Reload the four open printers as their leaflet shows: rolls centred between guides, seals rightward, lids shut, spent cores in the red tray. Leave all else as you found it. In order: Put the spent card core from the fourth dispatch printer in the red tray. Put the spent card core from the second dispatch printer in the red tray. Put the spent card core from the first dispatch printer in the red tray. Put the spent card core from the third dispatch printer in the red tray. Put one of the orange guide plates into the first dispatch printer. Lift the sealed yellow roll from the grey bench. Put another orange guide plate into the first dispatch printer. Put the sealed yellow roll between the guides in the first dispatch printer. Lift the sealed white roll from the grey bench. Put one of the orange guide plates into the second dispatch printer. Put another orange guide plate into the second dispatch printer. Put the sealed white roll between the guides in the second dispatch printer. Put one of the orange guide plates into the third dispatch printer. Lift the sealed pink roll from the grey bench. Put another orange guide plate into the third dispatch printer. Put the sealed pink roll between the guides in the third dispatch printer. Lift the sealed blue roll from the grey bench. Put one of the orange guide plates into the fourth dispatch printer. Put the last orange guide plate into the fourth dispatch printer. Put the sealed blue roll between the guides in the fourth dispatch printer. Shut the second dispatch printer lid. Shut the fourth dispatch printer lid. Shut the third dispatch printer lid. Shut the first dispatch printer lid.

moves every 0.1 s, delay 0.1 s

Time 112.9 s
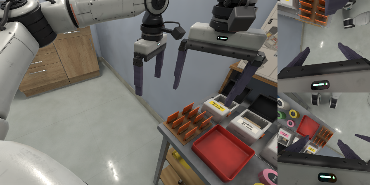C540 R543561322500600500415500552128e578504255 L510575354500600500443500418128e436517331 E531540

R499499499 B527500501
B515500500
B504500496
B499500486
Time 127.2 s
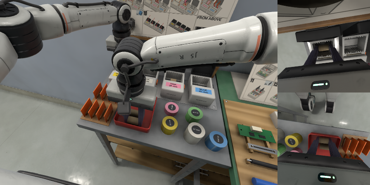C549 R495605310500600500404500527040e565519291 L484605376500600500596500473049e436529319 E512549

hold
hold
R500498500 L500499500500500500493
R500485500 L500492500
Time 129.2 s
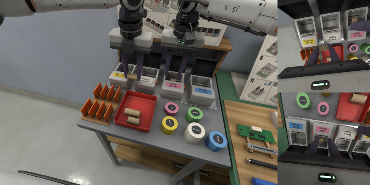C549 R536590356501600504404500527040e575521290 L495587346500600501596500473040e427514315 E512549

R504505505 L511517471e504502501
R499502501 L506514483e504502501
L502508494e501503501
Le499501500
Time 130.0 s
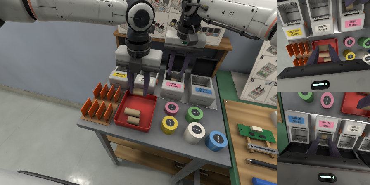C549 R540593360501600505404500527040e573523291 L500593334500600500596500473040e428515315 E512549

R500508500 L500524500
R499519501 L500524500
R499526500 L501518500
R500523499 L500513500
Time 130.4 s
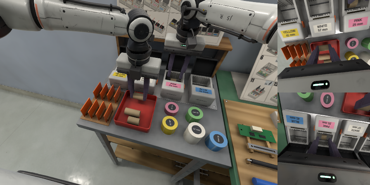C549 R539597361501600505404500527040e573525291 L500601333500600500596500473040e428518316 E512549

R501515500501500500500 L500509500
R500509500 L500505500
R500505501
L500501500
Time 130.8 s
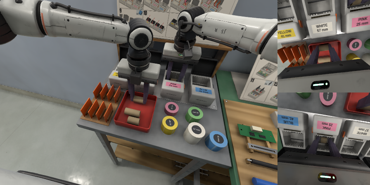C549 R539604360501600505404500527040e574529291 L500605334500600500596500473040e428521317 E512549

R500500500
R500500499500500500477 L500500500500500500510
L500500500500500500508
hold
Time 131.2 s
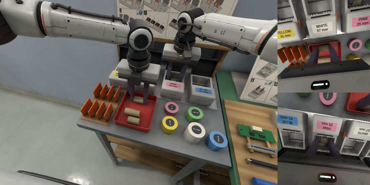C549 R539605360501600505404500527040e574529291 L500605334500600500596500473040e428521317 E512549

hold
R500498500 L500497500
R500492500 L500485500
R500483500500500500492 L497472499e496485496
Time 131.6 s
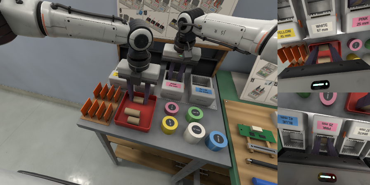C549 R540605360501600505404500527024e574529291 L500605333500600500596500473048e428521317 E512549

R500473500 L486464497e484480492
R497466498 L472465494e471483489
R487466488499500500500 L459478491e459490486
R475471475 L452492490500500500468e453498483
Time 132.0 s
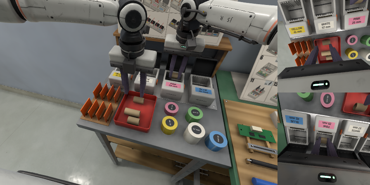C549 R539594360501600505404500527024e574524290 L493591332500600500596500473048e421514313 E512549

R467483467498500500500 L448499489e452503480
R464494463 L448500489e453506477
R463500462498500501500 L449501489e455508474
R463501462498500501500e495491499 L449503489e458511472
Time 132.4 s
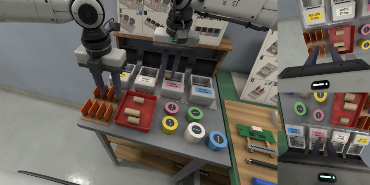C549 R526586347502600504404500527024e575517289 L472589328501600501596499473042e400514305 E512549

R462502462497500501500e491493500 L454507490
R463505464e488495501 L462511492
R468512469498500501500 L478510495
R476518475 L493505499
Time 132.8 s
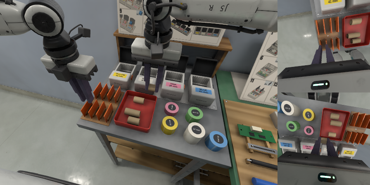C549 R510587331501600502404500527024e572514288 L452592324501600501596499473016e383520293 E512549

R487516485 L500502500
R496509495
L500500500
hold
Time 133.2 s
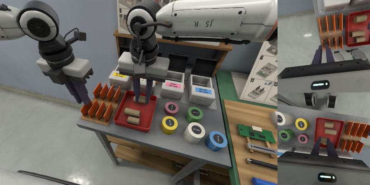C549 R503593324500600501404500527024e569515289 L450593323500600500596500473016e382521291 E512549

hold
hold
R500516500 L500507500
R500531500 L499513500
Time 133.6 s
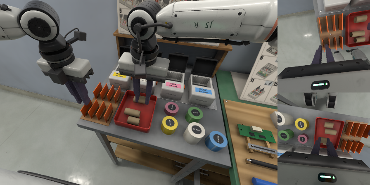C549 R503594324500600501404500528024e569516290 L450593323500600500596500473016e382521292 E512549

R499529500 L499512501
R499517500 L500508500
R500509500 L500504500
R501505500 L500502500
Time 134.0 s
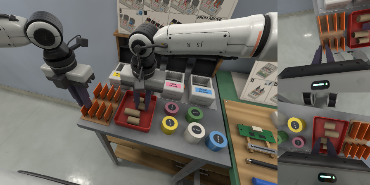C549 R503604324500600500404500528024e569521291 L450598323500600500596500473016e382523292 E512549

hold
hold
R500500500500500500510 L500500500500500500484
R500500500499500500508
hold
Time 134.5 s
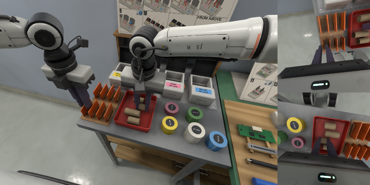C549 R503605324500600500404500528024e569522291 L450598323500600500596500473016e382523292 E512549

R499500500500500500500
R500497500 L500499500
R500485500 L500494500
R501473500500501500500 L500486500
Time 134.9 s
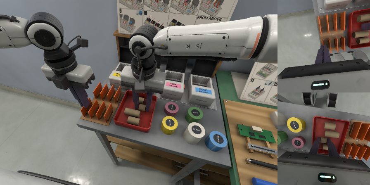C549 R503604324500600500404500528032e569522291 L450598323500600500596500473002e382523292 E512549

R504469497500508500500 L500473500
R508472493500515500500 L502464502
R509476492500518500500e510481492 L508465515e511483507
R509481492500519500506e509482492 L515472530501500500500e521481516
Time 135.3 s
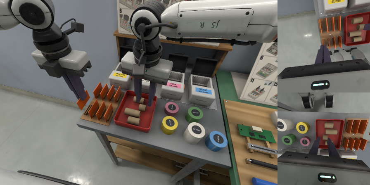C549 R505591322500600500409500542032e571515289 L451586324501600501596500473002e382520291 E512549

R510488493499519500500 L520484540
R510494492499519500511 L523495544502500499500
R510498492500519500500 L524500546503500499500
R509499492500518500506 L523501546
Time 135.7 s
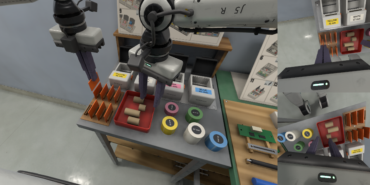C549 R509587319500600500425500566043e576509286 L460580342501600501596500473002e393514300 E512549

R510500492499518500500 L523501546503500500500e535497520
R510501492499519500505 L523501547504500499500e536498518
R509500492500519500500 L523501547504500499500e538502517
R509500492500518500506 L523503545e540505515
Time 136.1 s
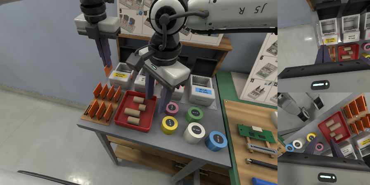C549 R514587315500600500446500584055e580507284 L470580362502600504596500473002e409513309 E512549

R510500492500518500500 L521508541503500500500
R510500492500519500506 L517512534503500500500
R509500492500519500500 L509510520
R509501492499518500500 L502507507
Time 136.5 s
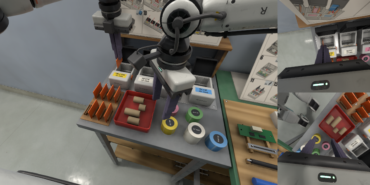C549 R518587312500600500472500596067e584504281 L478583377502600506596500473002e427517315 E512549

R509502492499518500500e507492493
R509503492500519500500
R510504491500519500500
R510505492500518500500 L500501500
